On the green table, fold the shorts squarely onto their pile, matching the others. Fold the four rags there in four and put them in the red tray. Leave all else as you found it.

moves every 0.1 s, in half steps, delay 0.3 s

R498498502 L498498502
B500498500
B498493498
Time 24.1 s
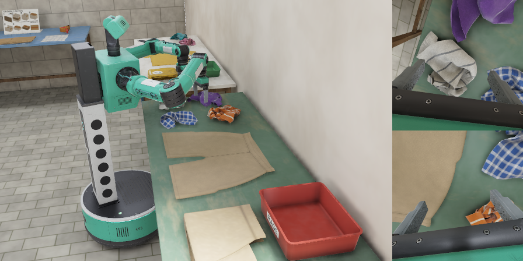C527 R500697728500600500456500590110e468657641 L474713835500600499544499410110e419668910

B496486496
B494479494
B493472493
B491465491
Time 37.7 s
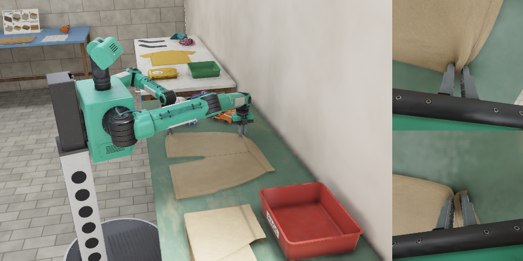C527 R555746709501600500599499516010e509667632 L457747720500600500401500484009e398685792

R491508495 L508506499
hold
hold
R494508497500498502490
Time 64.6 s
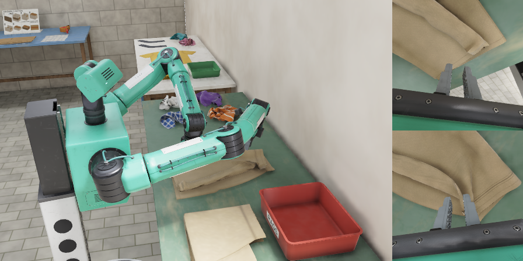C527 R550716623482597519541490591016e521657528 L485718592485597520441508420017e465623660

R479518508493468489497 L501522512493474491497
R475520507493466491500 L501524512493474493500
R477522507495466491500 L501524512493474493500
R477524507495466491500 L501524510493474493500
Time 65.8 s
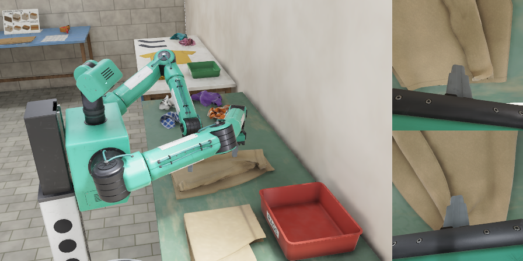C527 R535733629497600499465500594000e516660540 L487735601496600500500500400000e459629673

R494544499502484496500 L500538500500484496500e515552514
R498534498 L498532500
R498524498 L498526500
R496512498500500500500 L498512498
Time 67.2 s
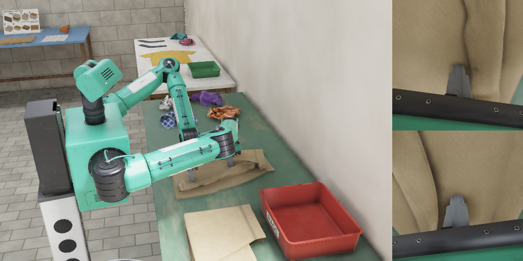C527 R533745630501600499451501587005e515667542 L488746602500600498516498401008e462639676

R506504485500500500512 L502500484500500500511
R506504485 L502500484
R504504484498502500511 L502500486500500500511
R506502485 L502500484
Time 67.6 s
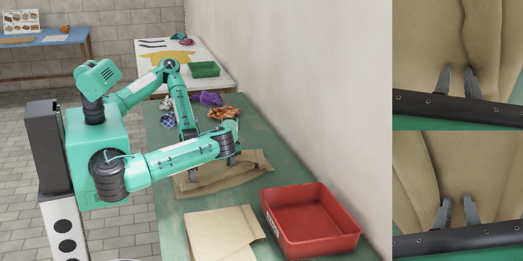C527 R534745629502600499450502587033e516666541 L488746599500600498516498401033e463640674

R506504485498500500511 L502500486500500500511
R506504485 L502500484
R506504485500500500511 L502500484500498500511
R506504483 L502500484
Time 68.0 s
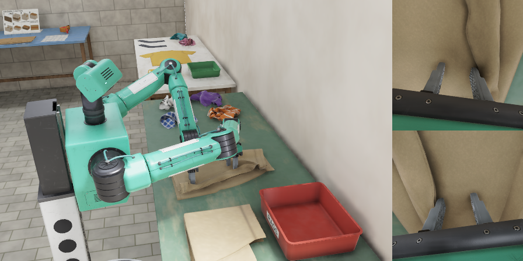C527 R535745626501600498451502587055e517666539 L488746597500600498516498401055e465640672

R506504485498500500511 L502500486498500500511
R508502485 L500500484
R506504487498500500510 L500500486500500500511
R506504483 L502500484
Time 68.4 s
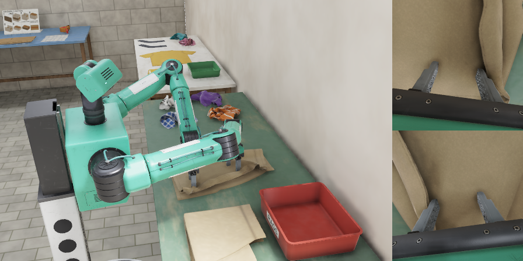C527 R536745624501600499451502587077e518665536 L489746594500600498516498401077e467640670

R506504483498500498511 L502500484500500500511
R508502483 L502500484
R506504487498500500511 L502500486498500500511
R506504485 L502498486
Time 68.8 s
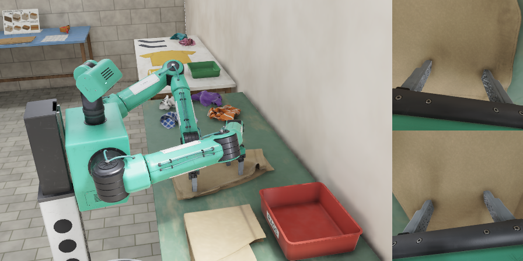C527 R538745621501600499451501587099e519665534 L489746591500600498516498401099e469640668

R506504487 L502500486
R506502487
hold
hold
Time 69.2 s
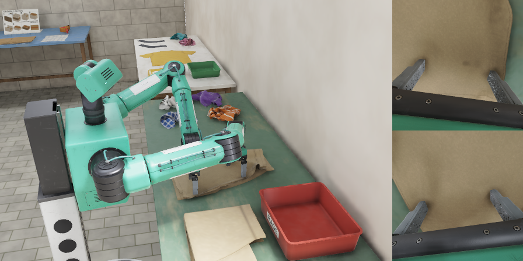C527 R539745619501600499450501587110e520665532 L490746589500600497516497401110e470641666

hold
R498502496498502498500 L498500498
R498502498 L496500500500502500500
R496502500 L492500501500504500500
R494502501498502500500 L490500503500504500500e498496500
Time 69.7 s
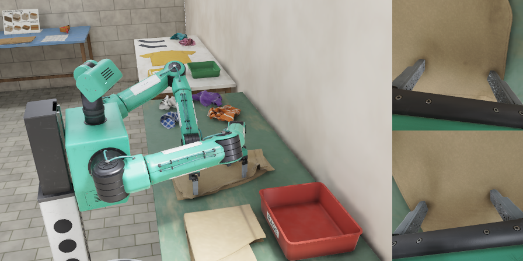C527 R539745619501600499450501587110e520665531 L490746588500600497516497401110e470641666

R490502503 L487500507500504500500
R488502503498502500500 L485500508500506500500
R487502505500504500500 L483500508500506500500
R487502505 L485500508502504500500
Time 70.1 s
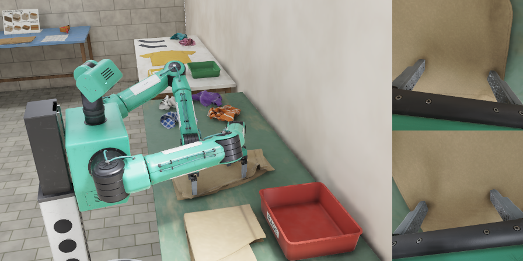C527 R539745619501600499452501587109e520665532 L489746589500600498514498401110e470639666

R489502505 L487500507502504500500
R492500503 L487498505500504500500
R492500503500502500500 L490498503500504500500
L494500503
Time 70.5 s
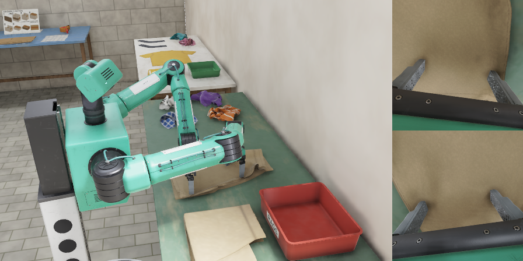C527 R536745620500600500453500588109e520665532 L486746591500600499510499401110e469639667

hold
hold
hold
R498492498500504500497
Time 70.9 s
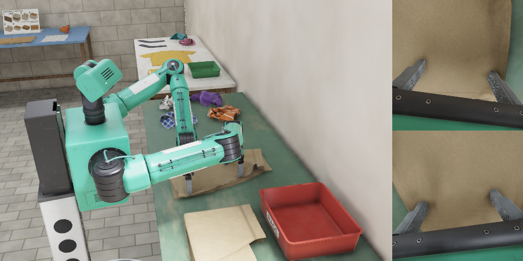C527 R535745621500600500454500589109e520665533 L484746592500600499508499400110e468639668

R500482496500510500490
R505468493500518500500
R509462491500524500500e498474496
R511468491500528500500e498480496
R511482493500532500495e498490496
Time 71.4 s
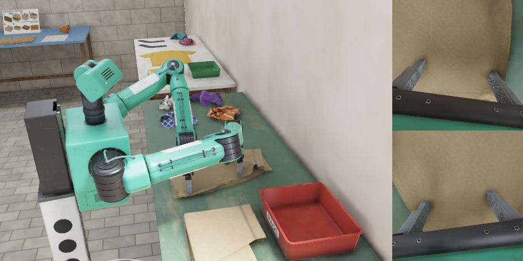C527 R536743621500600500458500591099e520663532 L484746592500600499508499400110e468639668

R511490491502534500500
R513492491500534500497 L498500498
R513490491500534500500
R513490493500534498500
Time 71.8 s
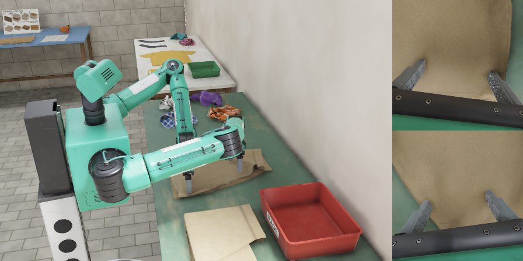C527 R538738619500600500478500598094e520659531 L484746592500600499508499400110e468639668

R513492493500534498500
R513494493502534500495
R513494493502534500500
R515494494500534500497
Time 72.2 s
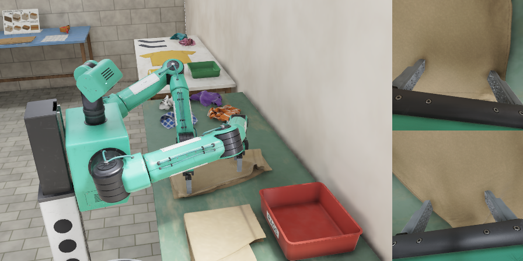C527 R541736618500600500503500600091e520658530 L484746592500600499508499400110e468639668

R515494494500534500500
R515496494500534500497
R517496494500534498500
R517496494500534498497
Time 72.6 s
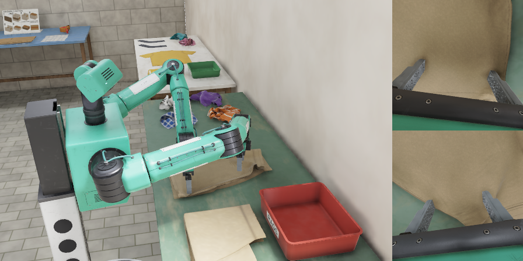C527 R544735617500600500528500596083e520658530 L484746592500600499508499400110e468639668

R517496492500534500500
R517498492502534500500
R517498492502534500500
R519498492500534500495
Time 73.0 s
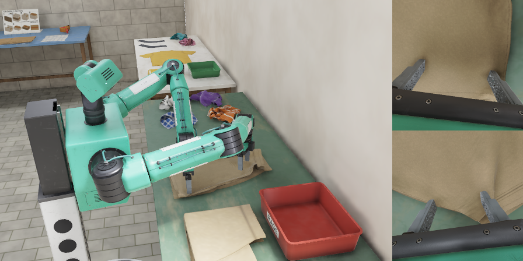C527 R549735616500600500554500584077e520658530 L484746592500600499508499400110e468639668

R523500491500534500500
R525506489500534498500
R528514487500534498500e497508508
R523522489500532500500
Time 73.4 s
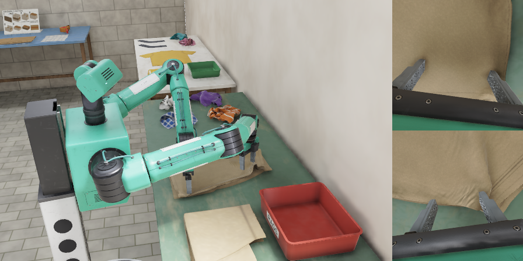C527 R552735615500600500571500571072e520658530 L484746592500600499508499400110e468639668

R515530494500524500500
R504534496500512500497
R498532498
R498524498
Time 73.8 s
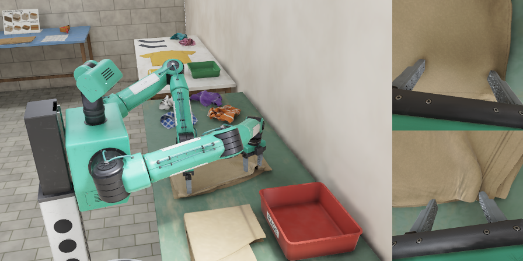C527 R558739613500600500585500552072e520661531 L484746592500600499508499400110e468639668

R498514498
hold
hold
R496502498500500500500
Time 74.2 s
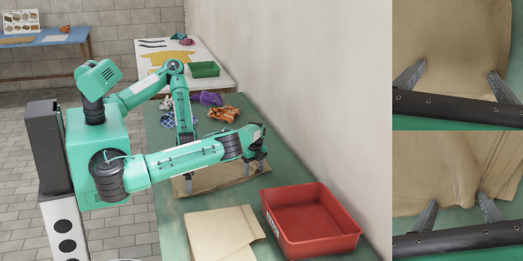C527 R558745613500600500587500549070e520664532 L484746592500600499508499400110e468639668

hold
hold
R500502500500500500507
R504502502500500500514
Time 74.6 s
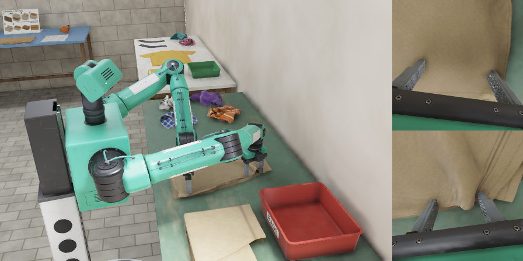C527 R558745613500600500587499549070e520664531 L484746592500600499508499400110e468639668

R504502502
R504502502500500502507
R506502503
R506502503500500500506
R506502503
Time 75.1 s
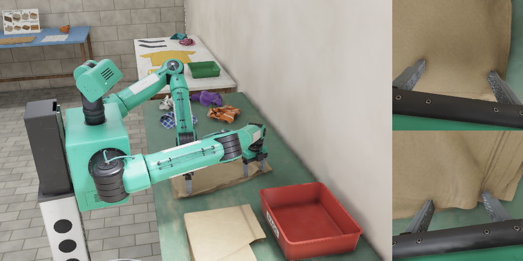C527 R559745613501600500587499549090e520664533 L484746592500600499508499400110e468639668

R506502503500500500507
R506502503
R506502503500500500507
R506502501
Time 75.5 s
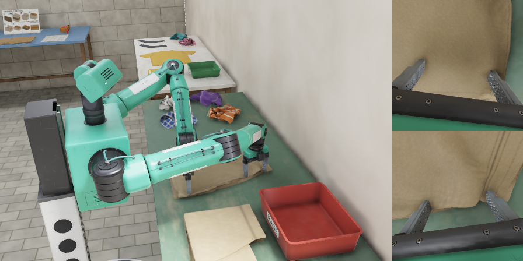C527 R561745614500600500587500549102e519666534 L484746592500600499508499400110e468639668

R504502500
R502502500
hold
R500502498
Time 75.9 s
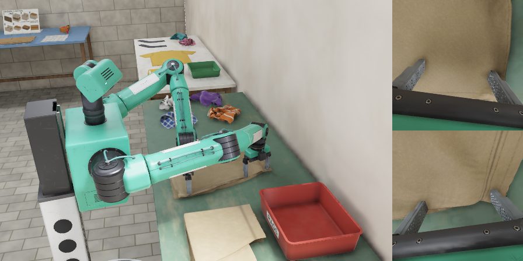C527 R562745615500600501587500549109e519666535 L484746592500600499508499400110e468639668

hold
R500500498 L498498500
R500490498 L498488500500502500500
R500480498 L498478500500504500500
R498466498500502500500 L498466502502508500500
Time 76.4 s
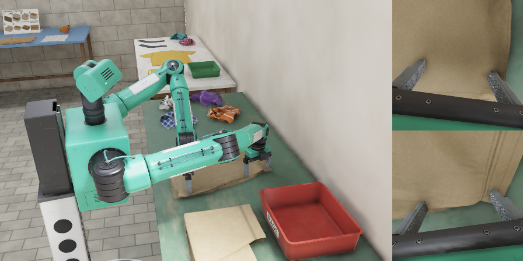C527 R563745615500600501587500549109e519667536 L484746592500600499508499400110e468639668

R496456498500504500496 L496458504502510500497
R496458498500504500497 L497462508502516500500
R496470498 L499470512500522500495
R496478500500502500497 L502476516500524500500e480490518
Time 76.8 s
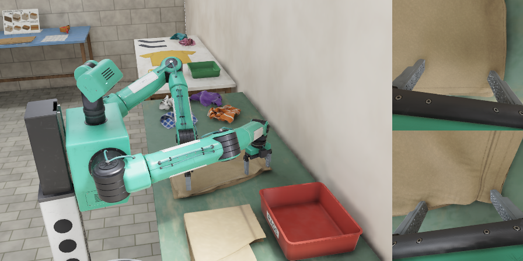C527 R563739615500600500588500548106e519663535 L484740593500600500503500400108e465635670

R496478502500504500494 L504478519500524500497e480490518
R494478503 L505478523500524500500
R494478503500504500497 L505480527500524500497
R492480503 L508480533500524500500
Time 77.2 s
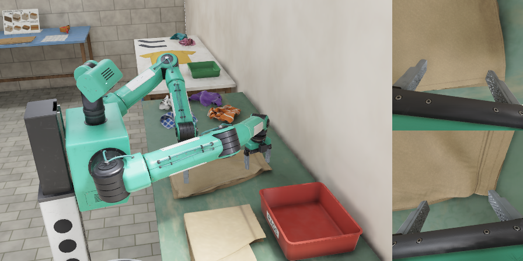C527 R562734615500600500589500546101e519660535 L485734596500600500486500401100e461632673

R491482505500502500496 L512482536500524500497
R489484505500504500500 L514482538500524500500
R489484507500504500497 L515484542502524500497
R487484507 L517484546502524500500
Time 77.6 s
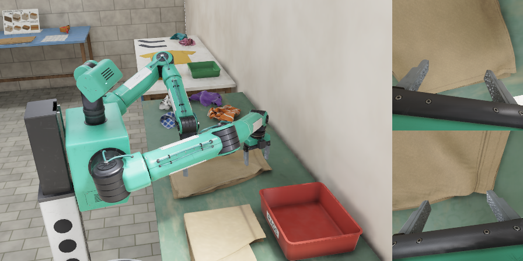C527 R561730617500600500590500544094e518658535 L487730603500600499469499405094e455632680

R487484509500502500497 L518486550500524500497e469504527
R487486509500504500500 L520486555500524500500e467506528
R485488510502504500497 L522486557500524500497
R483488510502504500500 L525488561502524498500
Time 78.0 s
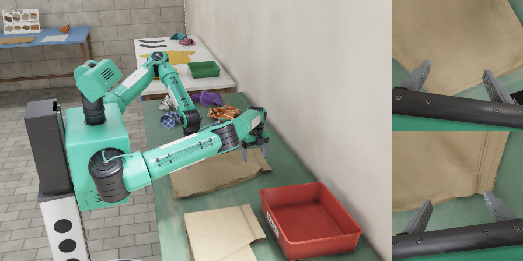C527 R559727619500600500591500542088e517656536 L491727613500600500452499412088e448633686

R483488510500504500497 L527490566502524498496
R482488512 L528490570500524500500
R482490514500502500497 L530490574500524500500e469512523
R480490516500504498500 L533490576500524500500
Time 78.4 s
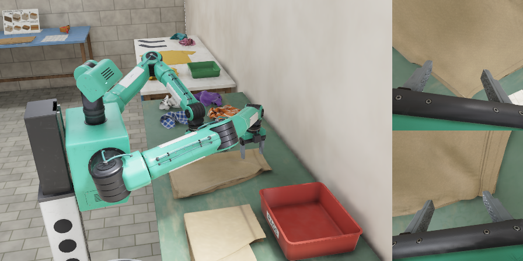C527 R556725621500600500592500539082e516655538 L496725626500600500438500422081e440636693

R478492516500504498497 L535490579502526500494
R478492516 L537492583502526500500
R478494516502502502497 L538494589502524500497
R478494518502504500500 L540494593500524498500e486518513
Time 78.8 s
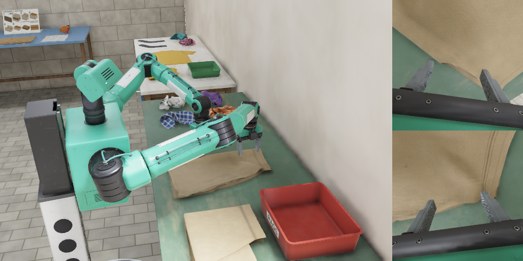C527 R552723625501600500593499537076e515654540 L503724643500600499425499434075e433639698

R476496519500504500497 L541494595500524498497e491514509
R474494519 L541494597500524498500e499518506
R474496519500502500497 L543496600502524500500e508522503
R476496517 L542498593502522500500e512518499
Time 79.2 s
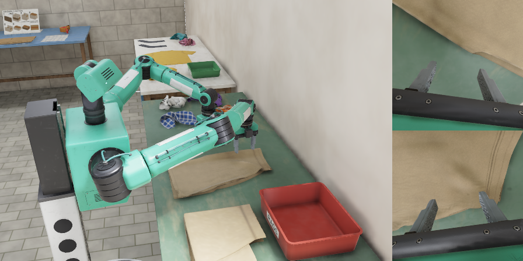C527 R548723629500600500594500535070e513653543 L512723663500600499414500449069e430643701

R478498516500502500500 L537496581502518500497e517514496
R485496510 L525496561502514498500e517510496
R489498505502502500500 L517496540500510498500
R494498501 L510498519
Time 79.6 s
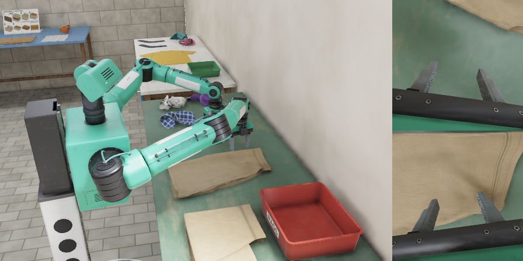C527 R543722634500600500594500534067e511653547 L521723683499600499407499463066e431646702

R496498498 L504498504502502500500
hold
hold
hold
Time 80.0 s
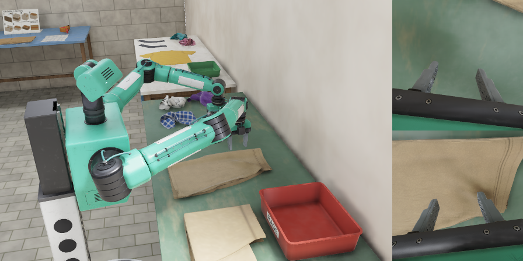C527 R541722635500600501594500533067e511653547 L523722689500600500405500468066e432647701

hold
hold
R498498496 L498496496
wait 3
B496499498
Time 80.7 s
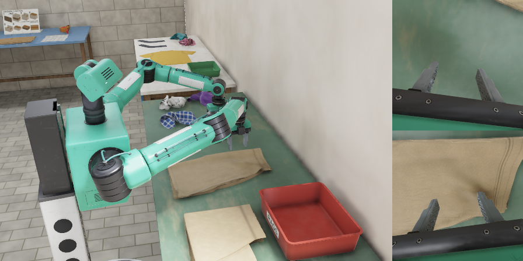C527 R542722635500600501594500533067e511653547 L523722688500600500405500467066e432647701

B486497492
B471495484
B457492477
B447490472
B442489469
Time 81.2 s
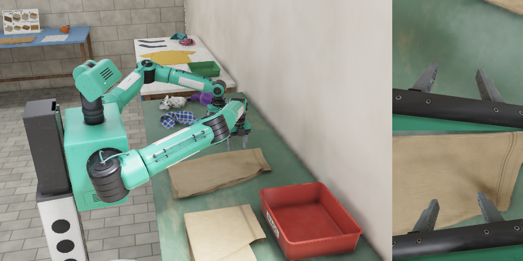C527 R539723629500600500595500531067e506653541 L522723683499600500405499470066e430647698

B441490468
B446491470
B456492476
B468494482
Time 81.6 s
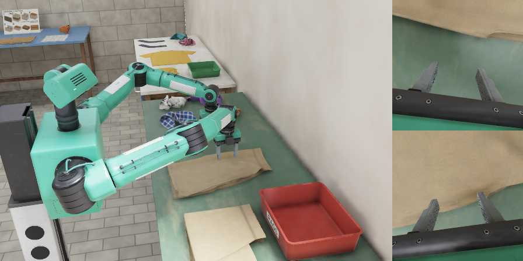C527 R523722604500600501597500522067e483653521 L511722660500600500402500478066e422647683

B482497490
hold
hold
hold
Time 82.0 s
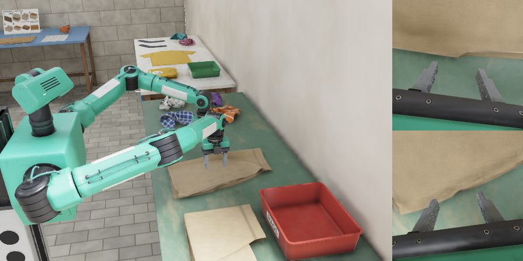C527 R513722591500600501599500517067e469653510 L504722647500600500401500484066e417647674

hold
hold
hold
hold
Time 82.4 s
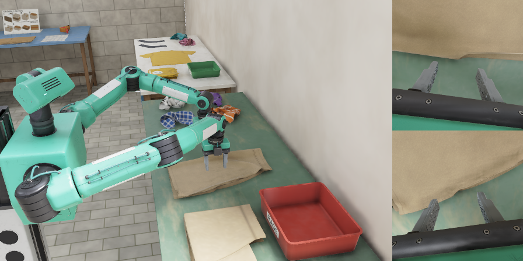C527 R514723591500600500599500517067e469653510 L505723647500600500401500483066e417647675

hold
R498504498 L501502494
R498510498 L501508490
R500520498 L505518489
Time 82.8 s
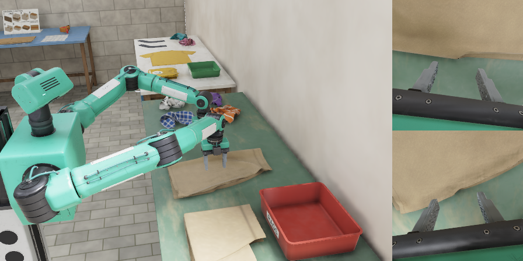C527 R513722591500600501599500517067e469653509 L504722647500600500401500483066e416647675

R502528498 L510526487
R502536498 L510534485
R502540498 L510540483
R500542498500502500500 L508544485
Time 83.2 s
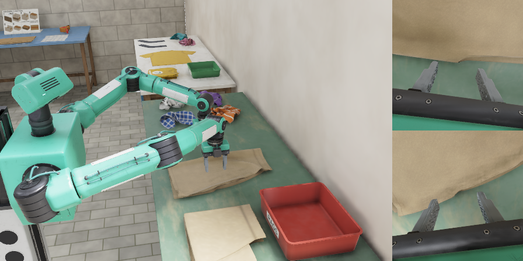C527 R514727591500600500599500517067e469656510 L506726645500600500401500483066e419649674

R500542498 L505544491e519518488
R500542498 L503544494e517518490
R498542498 L500542496e515520492
R496536498 L498540498e513520493
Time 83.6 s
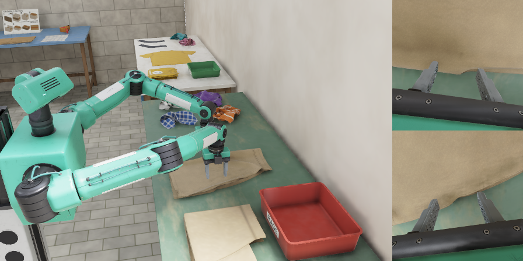C527 R515736591500600500599500516067e469661512 L508736643500600500401500483066e422653672

R496530498 L496534498
R498520498 L498524498
R498516498500500500497 L498516498
hold
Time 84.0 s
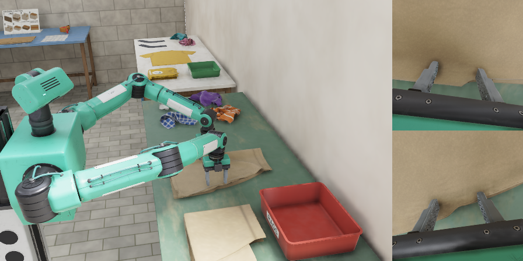C527 R515744591500600500599500516067e469666513 L508745642500600500401500483066e424656671

hold
hold
R498504498
hold
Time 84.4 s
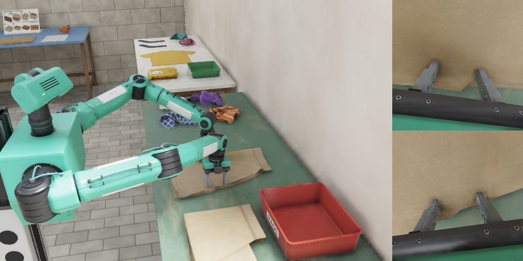C527 R515745591500600500599500516064e469668513 L508746642500600500401500483066e425657671

R498504498500500498503
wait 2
R498504498500500500497
R498504498500500500490 L498502498500500500490
R498504498 L498502498500500500490
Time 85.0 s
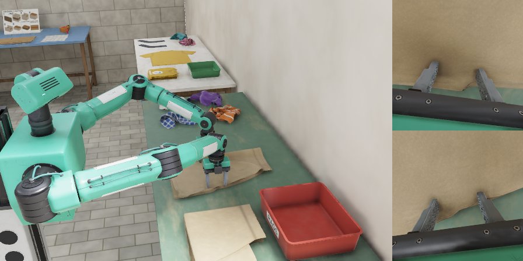C527 R515745591500600500599500516067e469667513 L508746642500600500401500483066e425657671

hold
hold
R498504498500500498493 L498502500500500500493
hold
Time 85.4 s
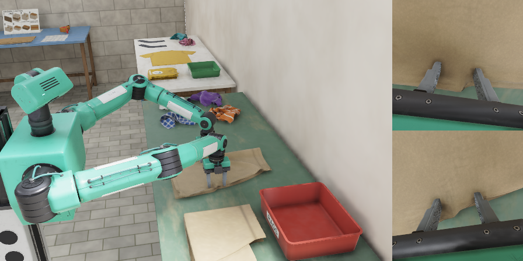C527 R515745591499600500599500516057e469668513 L508746642500600500401500483057e425657671

hold
hold
R498504498500500500492 L498502500500500500493
hold
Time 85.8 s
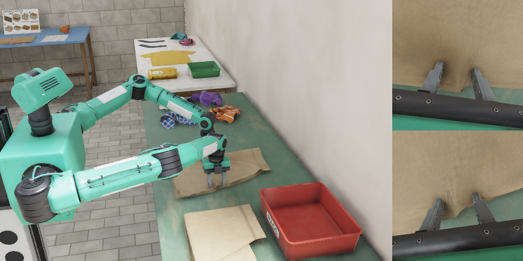C527 R515745591500600500599500516050e469667513 L508746642500600500401500483050e425657671

hold
R498504498500498500492 L498502498500500500492
hold
R498504498500500498500
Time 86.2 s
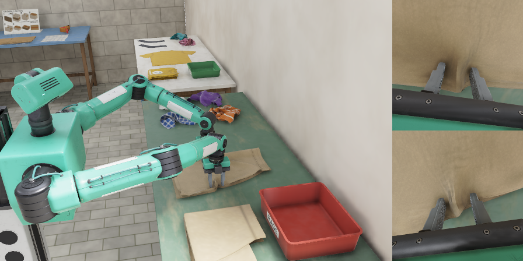C527 R515745591500600500599500516043e469668513 L508746642500600500401500483043e425657671

R498504496500500498493 L498502500500500500492
hold
hold
R500504498500500500492 L496502500502500502492
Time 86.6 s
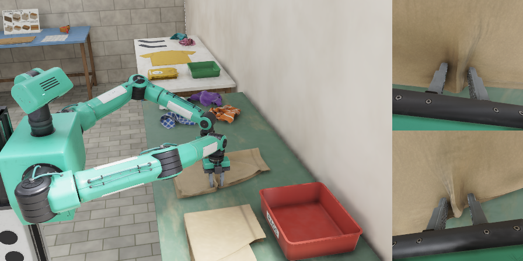C527 R514745591500600500599500516028e469667513 L508746642501600500401500483028e425657671

hold
hold
hold
R498504496498500500492 L498504500500500500493
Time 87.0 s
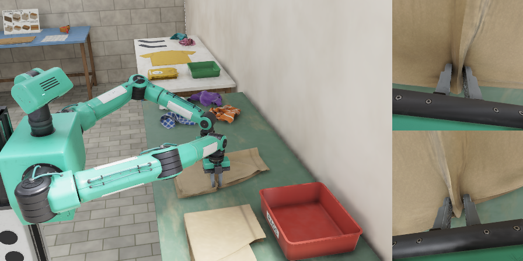C527 R515745591500600501599500516021e469668513 L508746642500600500401500483020e425657671

hold
hold
hold
R498504498500500498494 L498502500500500500494
